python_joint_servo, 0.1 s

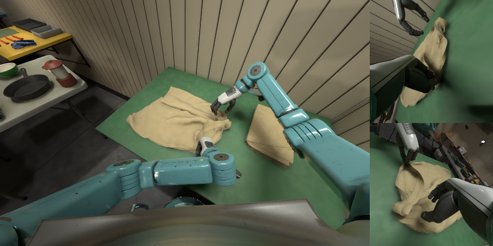R joints 55 28 -31 66 79 -94 -77, 535 -215 78, 0 2 -100, -8 100 2, 40, tips 15 20 124, 21 74 125, 4 74 125. L joints 41 -9 -86 94 -13 -111 67, 355 -84 25, 13 29 -95, -99 12 -9, 0, tips 24 -46 120, 22 -57 127, 5 -37 120. Torso joints 306. Base. Head -4 54. Camera 141 -5 551, 58 -4 -81, -7 -100 0
right.servo_j([0.961, 0.481, -0.536, 1.150, 1.377, -1.637, -1.335])
right.gripper.move(0.040)
right.move_thumb(0.015, 0.020, 0.124)
right.move_index(0.021, 0.074, 0.125)
right.move_middle(0.004, 0.074, 0.125)
left.servo_j([0.724, -0.165, -1.495, 1.638, -0.221, -1.943, 1.163])
left.gripper.move(0.000)
left.move_thumb(0.024, -0.046, 0.120)
left.move_index(0.022, -0.057, 0.127)
left.move_middle(0.005, -0.037, 0.120)
torso.move(0.306)
base.move(0.000, 0.000, 0.000)
head.move(-0.067, 0.950)

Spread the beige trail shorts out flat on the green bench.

right.servo_j([0.967, 0.461, -0.562, 1.114, 1.359, -1.637, -1.386])
right.move_index(0.021, 0.075, 0.125)
right.move_middle(0.004, 0.074, 0.126)
left.move_thumb(0.019, -0.065, 0.110)
left.move_index(0.018, -0.025, 0.113)
